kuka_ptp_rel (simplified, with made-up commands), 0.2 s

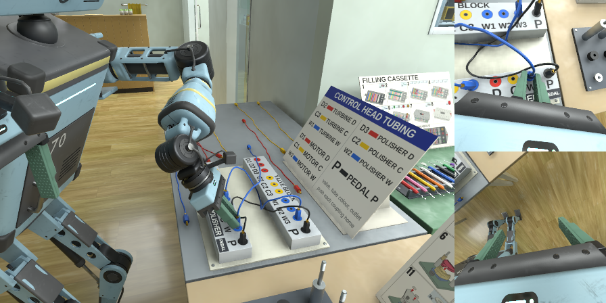R joints 159 85 -96 130 -61 115 -128, 299 -382 311, 0 0 -100, 0 -100 0, 110. L joints 123 -3 -115 95 56 -72 108, 523 -77 65, 59 -2 -80, -3 -100 0, 14. Torso joints 407. Base. Camera 545 -604 525, -7 88 -47, 100 8 1

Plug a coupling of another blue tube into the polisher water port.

L: PTP_REL {A1 -0.42, A2 0.06, A3 -0.04, A4 -0.23, A5 -0.03, A6 0.31, A7 -0.13}
L: GRIP(0.2)
